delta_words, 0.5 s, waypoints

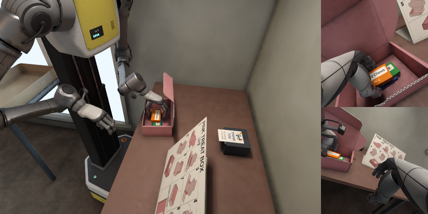R -258 634 596, 29 96 -3, 85 -27 -44, 60, tips 12 13 134, 25 89 136, 7 89 135, -11 89 132. L -33 719 773, 1 99 -12, -100 2 7, 64, tips 12 -10 134, 25 -90 136, 7 -90 135, -11 -91 132. Base. Camera 1551, -1 65 76, 100 1 0

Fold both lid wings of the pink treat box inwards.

R right 0 close 1t500500500i500499500m500499500r500499500 L left 8 up 52 close 8t501494500i500504499m500505500r500505500 B500500500
